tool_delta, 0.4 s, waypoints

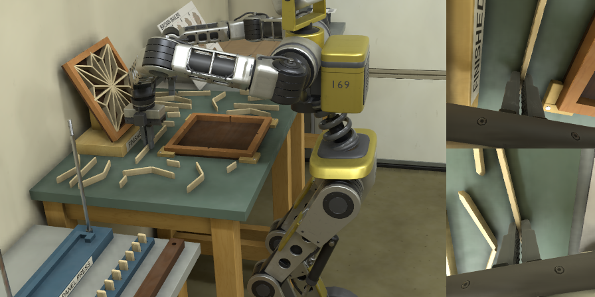R -232 799 2150, -9 99 13, 9 -12 99, 5. L -271 798 1722, 0 100 0, 96 0 -28, 5. Base. Camera 815, -3 43 90, 100 6 0

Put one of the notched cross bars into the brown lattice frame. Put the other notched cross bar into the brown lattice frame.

R501501489500500499495 L500500490500500501495 B501500500
